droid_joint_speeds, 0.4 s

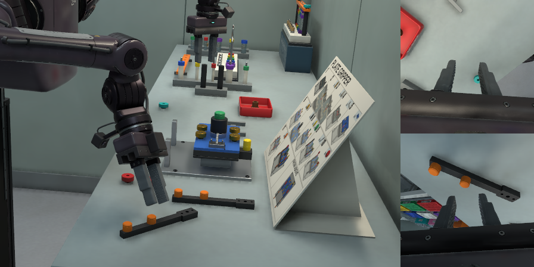R joints 108 79 -114 123 -80 -36 -34, 457 -415 59, 42 -39 -82, 30 91 -28, 36. L joints 145 54 -133 110 -84 28 88, 441 303 183, 0 0 -100, -74 -67 0, 36. Torso joints 677. Base. Camera 653 -1411 525, -12 94 -32, 99 14 6

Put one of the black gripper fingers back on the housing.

[0.05, -0.11, 0.15, -0.44, -0.10, 0.84, -1.39, 0.68, 0.00, 0.00, 0.00, 0.00, 0.00, 0.00, 0.00, 0.67, 0.000, 0.000, 0.000, 0.000]
